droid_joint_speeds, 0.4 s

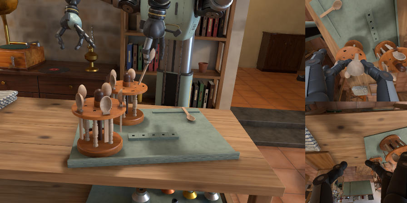R joints 128 70 -122 124 -63 1 30, 520 -296 282, 38 20 -90, -41 91 2, 44, tips 0 -32 144, 23 103 129, 0 30 147, -23 103 129. L joints 116 27 -114 91 -71 29 -21, 570 118 283, -3 -15 -99, 100 7 -5, 17, tips 0 18 144, 23 -78 145, 0 -17 146, -23 -77 145. Torso joints 821. Base. Camera 1376 484 451, -86 -36 -35, -41 91 6

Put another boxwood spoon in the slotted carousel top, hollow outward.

[0.00, 0.00, 0.00, 0.01, 0.00, -0.01, 0.00, 0.65, 0.000, 0.000, 0.000, 0.000, 0.000, 0.000, 0.000, 0.000, 0.000, 0.000, 0.000, 0.000, -0.03, -0.09, 0.01, -0.12, -0.02, 0.04, 1.34, 0.98, 0.000, 0.000, 0.000, 0.000, 0.000, 0.000, 0.000, 0.000, 0.000, 0.000, 0.000, 0.000, 0.003, 0.000, 0.000, 0.000]
